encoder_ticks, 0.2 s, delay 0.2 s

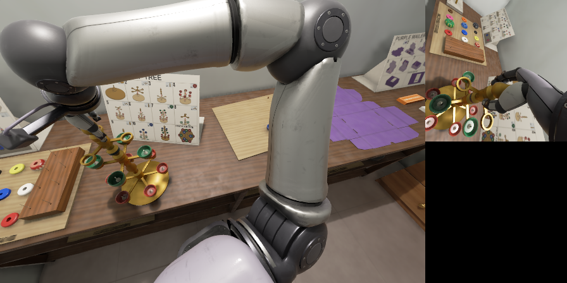R joints 145 23 71 104 -68 -60 51, 425 84 306, 0 0 -100, 88 47 0, 35, tips 13 17 104, 20 65 105, 5 64 105, -8 34 55. Torso joints 693. Base. Head -31 54. Camera 113 -38 556, 51 -30 -81, -51 -86 0
3700,2308,2859,3233,1274,1364,2631,35,13,17,104,20,65,105,5,64,105,-8,34,55,693,0,0,2048,1697,2662

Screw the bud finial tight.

3690,2315,2865,3232,1277,1370,2603,38,12,14,104,20,65,105,5,65,105,-8,33,55,693,0,0,2048,1698,2661
